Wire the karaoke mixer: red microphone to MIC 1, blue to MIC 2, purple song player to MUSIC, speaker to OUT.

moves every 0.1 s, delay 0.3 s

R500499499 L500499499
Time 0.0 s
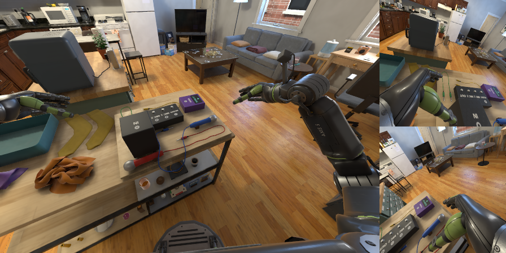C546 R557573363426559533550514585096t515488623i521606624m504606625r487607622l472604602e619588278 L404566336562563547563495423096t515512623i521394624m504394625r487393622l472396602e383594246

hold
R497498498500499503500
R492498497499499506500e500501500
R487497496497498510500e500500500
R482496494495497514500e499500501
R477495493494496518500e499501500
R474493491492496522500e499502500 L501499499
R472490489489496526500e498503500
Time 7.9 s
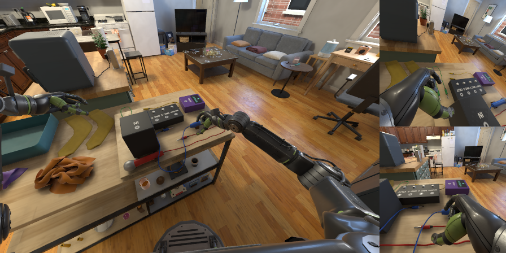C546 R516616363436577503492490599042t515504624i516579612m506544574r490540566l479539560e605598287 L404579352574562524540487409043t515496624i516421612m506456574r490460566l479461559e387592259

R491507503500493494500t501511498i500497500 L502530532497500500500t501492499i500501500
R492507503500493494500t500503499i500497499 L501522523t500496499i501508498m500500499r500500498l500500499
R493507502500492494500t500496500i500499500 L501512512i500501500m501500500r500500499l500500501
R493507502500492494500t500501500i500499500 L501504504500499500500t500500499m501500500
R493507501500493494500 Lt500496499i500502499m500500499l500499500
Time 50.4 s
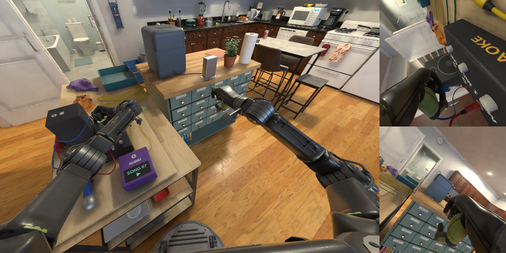C546 R534585371472577557466436569016t517525606i517569608m506543574r490540566l479539560e613591282 L390612360428532438565500424001t517463604i518440606m506455562r489458556l478458551e426589297

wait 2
L500499498501500500500
L498500498503500503500
L496502497505500506500
L496503496506500508500
L496503496506500507500
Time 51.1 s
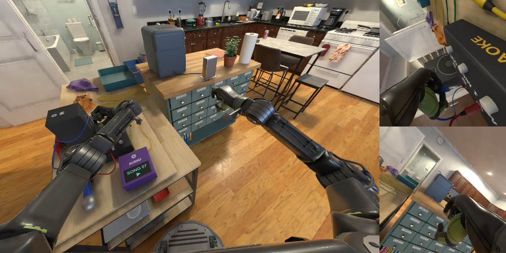C546 R534585371472577557466436569016t517525606i517569608m506543574r490540566l479539560e613591282 L390612360428532438565500424001t517463604i518440606m506455562r489458556l478458551e426589297

L497502497504500504500
hold
L500499499
hold
hold
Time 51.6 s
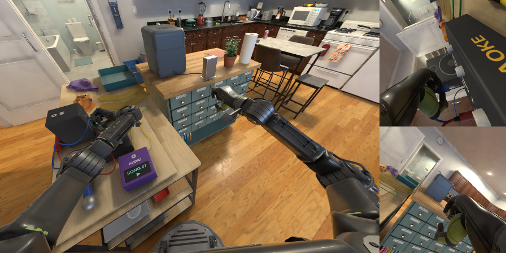C546 R534585371472577557466436569016t517525606i517569608m506543574r490540566l479539560e613591282 L388614359425530441565514425001t517463604i518440606m506455562r489458556l478458551e425592295

L500501498502500500500
L499504497503500499500
L499504497
L500503499
L500503499
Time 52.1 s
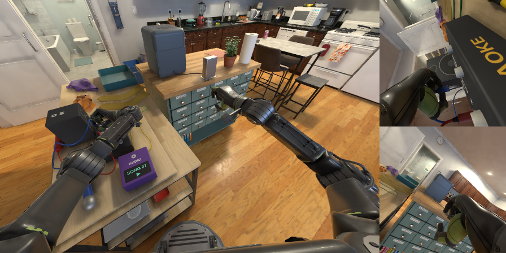C546 R534585371472577557466436569016t517525606i517569608m506543574r490540566l479539560e613591282 L388615359425531442565516425001t517463604i518440606m506455562r489458556l478458551e425592295

L500503499
hold
hold
hold
L500502499
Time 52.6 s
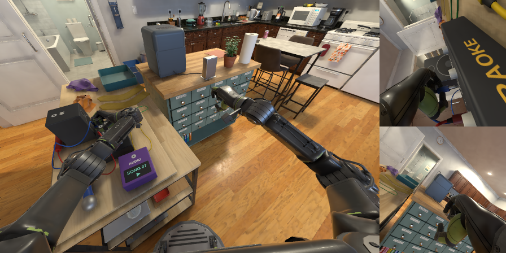C546 R534585371472577557466436569016t517525606i517569608m506543574r490540566l479539560e613591282 L387617359425532442565516425001t517463604i518440606m506455562r489458556l478458551e425593294

L500505499
L500506498
L499506498
L499509498
L499511498500500499500t502485491i504518489
L499512498
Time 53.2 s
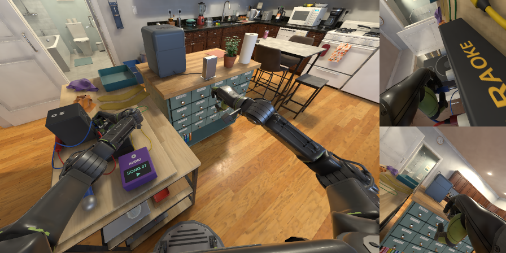C546 R534585371472577557466436569016t517525606i517569608m506543574r490540566l479539560e613591283 L387619359425532442565516425001t516463604i518440606m506455562r489458556l478458551e426594294

L499513498
L499514498t507484492i504518490
L499516497
L498514497
L497516497
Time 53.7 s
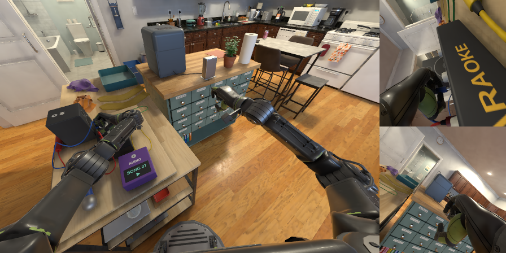C546 R534585371471577557466436569016t517525606i517569608m506543574r490540566l479539560e613591283 L387621360425533443564518426000t512462602i518440606m506454562r489458556l478458551e427594295

L497517497
L497515498
L497512497
L497510497
hold
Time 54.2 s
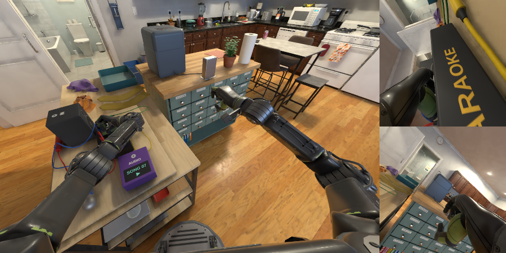C546 R534586371472577557466436569016t517525606i517569608m506543574r490540566l479539560e612592284 L387625360425533443564518426000t512462603i518440606m506454562r489458556l478458551e428595296

hold
R496499503 L498507498t504491496i502510495
R494499507500499500500 L498503499t500499500i500501500
R492498510 L498503499t500502500i500498500
R492497511499499501500 L498502498t500504500i499496500
R492497510 Lt502507501i499494500m500501503r500501502l500501501
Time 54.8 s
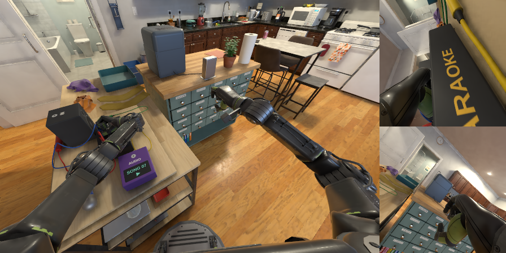C546 R534585372472577558466436569016t517525606i517569608m506543574r490540566l479539560e612592284 L387625360425533443564518426000t512462603i518440607m506454562r489458556l478458551e429595296

R492497510500499501500 Lt505509502i499494500m500503505r501503503l501502505
R492497510500498501500 L499498497t507509503m500501507r500502506l500501503
R492496510 L500497498t505504502i500499500m500502509r500501504l501502506
R492497510500499501500 L503497501t502500501i500500501m500499512r500500503
R492497510500499502500 L508496505m499499511r500500502
